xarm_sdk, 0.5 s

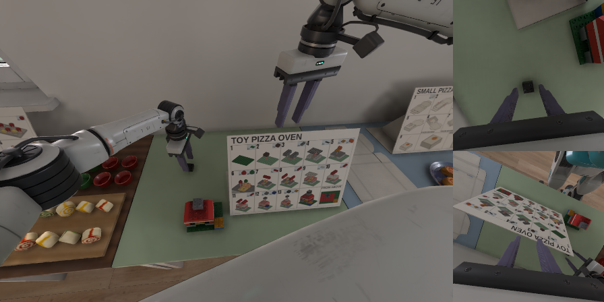R 400 -301 318, -1 0 -100, 1 100 0, 44. L 559 0 48, 0 0 -100, -89 46 0, 56. Base. Head -20 50. Camera 142 -26 582, 60 -22 -77, -34 -94 0
right.set_servo_cartesian([399.5, -301.0, 317.6, -179.9, -0.4, 179.6])
right.set_gripper_position(295)
left.set_servo_cartesian([559.2, 0.3, 48.5, 180.0, -0.2, -117.1])
left.set_gripper_position(370)
base.move(0.0, 0.0, 0.0)
head.move(-19.9, 49.9)

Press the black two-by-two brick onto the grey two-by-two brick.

right.set_servo_cartesian([399.3, -300.9, 317.2, -179.9, -0.4, 179.5])
left.set_servo_cartesian([560.0, -0.8, 43.2, 179.7, -0.1, -116.5])
head.move(-19.8, 49.9)
